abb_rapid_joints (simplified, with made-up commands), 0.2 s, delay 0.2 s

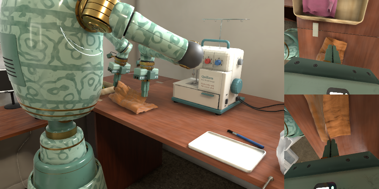R joints 67 37 -83 118 105 -112 30, 358 -126 86, -10 -1 -99, 99 -6 -10, 2. L joints 97 20 -118 108 112 -91 21, 374 116 81, -10 22 -97, 99 -6 -12, 2. Torso joints 318. Base. Camera -355 -870 416, 65 69 -31, 73 -68 0
T_ROB_R: MoveAbsJ [67.2,36.5,-83.4,117.8,105.1,-112.3,30.2], v10, fine, tool0;
T_ROB_R: g_MoveTo 1.7;
T_ROB_L: MoveAbsJ [96.8,20.0,-118.3,108.3,112.5,-91.0,21.5], v10, fine, tool0;
T_ROB_L: g_MoveTo 1.7;
Set_torso [317.7];
Set_base [0.0,0.0,0.0];

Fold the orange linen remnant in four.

T_ROB_R: MoveAbsJ [65.2,33.9,-81.6,106.4,104.4,-110.3,19.9], v300, fine, tool0;
T_ROB_R: g_MoveTo 3.8;
T_ROB_L: MoveAbsJ [93.7,14.7,-119.2,94.9,116.4,-94.2,15.3], v300, fine, tool0;
T_ROB_L: g_MoveTo 3.8;
